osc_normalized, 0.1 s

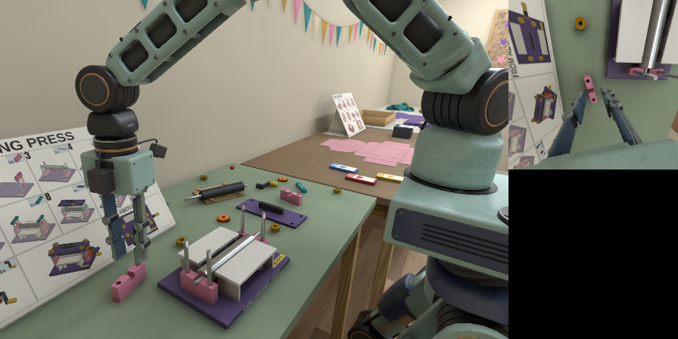R 479 384 888, 0 1 -100, -95 -30 0, 36. Base. Camera 43 638 1203, 53 -79 -33, -83 -56 3

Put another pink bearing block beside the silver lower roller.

[0.005, 0.005, -0.020, 0.000, 0.000, 0.000, 0.48, 0.000, 0.000, 0.000]
